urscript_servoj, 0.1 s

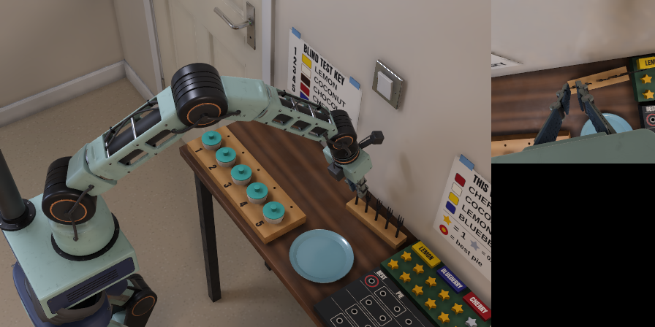R joints 30 45 13 85 -1 32 -27, 659 -193 911, 35 3 -94, 10 -99 0, 16. Torso joints 362. Base. Camera -136 -929 2164, 36 57 -74, 83 -56 -2
servoj([0.5171, 0.7893, 0.2323, 1.4828, -0.0109, 0.5616, -0.4718])
rq_move(226)
set_torso([0.362])
set_base([0.000, 0.000, 0.0000])

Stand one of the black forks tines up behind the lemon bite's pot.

rq_move(232)
